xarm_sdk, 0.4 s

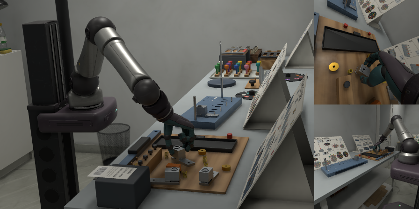R 488 -378 46, 0 0 -100, 71 70 0, 37, tips 16 21 124, 23 74 125, 6 74 125, -10 40 66, -22 39 59. Base. Camera 717 -1793 568, -19 95 -25, 98 18 -6
arm.set_servo_cartesian([488.4, -377.9, 46.0, -179.9, 0.0, 134.6])
arm.set_gripper_position(330)
arm.move_thumb(15.5, 21.4, 124.3)
arm.move_index(23.3, 73.8, 125.2)
arm.move_middle(6.0, 73.8, 125.1)
arm.move_ring(-9.7, 39.9, 65.8)
arm.move_little(-21.5, 38.9, 59.4)
base.move(0.0, 0.0, 0.0)

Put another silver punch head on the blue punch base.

arm.set_servo_cartesian([487.9, -377.8, 44.2, -179.9, 0.0, 134.6])
arm.set_gripper_position(277)
arm.move_thumb(14.9, 25.7, 124.3)
arm.move_index(23.3, 68.6, 125.2)
arm.move_middle(6.0, 67.8, 125.1)
arm.move_ring(-9.8, 39.9, 65.8)
arm.move_little(-21.4, 38.7, 58.7)
